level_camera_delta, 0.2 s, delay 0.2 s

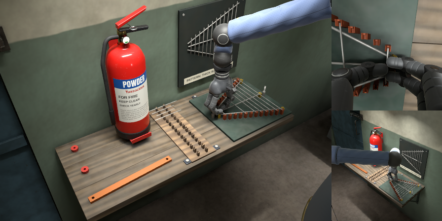R 228 887 1081, 4 100 -5, -86 1 -51, 0, tips 0 -9 158, 15 9 159, -15 9 160. Base. Camera 925, -1 63 77, 100 2 0

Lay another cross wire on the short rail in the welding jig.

R499502501506499504500t500499500i500501500m500501500 B500500500
